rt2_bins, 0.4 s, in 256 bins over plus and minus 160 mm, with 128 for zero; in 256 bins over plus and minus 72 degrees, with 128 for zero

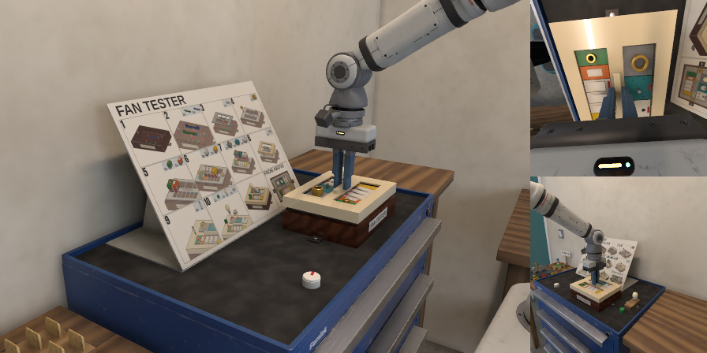R 490 11 85, 0 1 -100, 100 9 0, 9. Camera 48 828 389, 59 -75 -30, -78 -62 1

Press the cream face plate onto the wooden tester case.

0 128 128 122 128 128 128 241
